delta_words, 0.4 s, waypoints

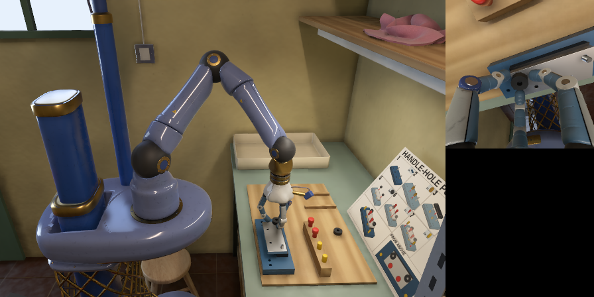R 167 670 822, 0 100 0, -75 0 -66, 34, tips 0 -25 146, 21 12 146, -21 13 146. Base. Camera 744, 0 45 89, 100 1 0

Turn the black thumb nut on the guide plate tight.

R right 0 ccw 55 open 1t500500500i501500501m500500501 B500500500
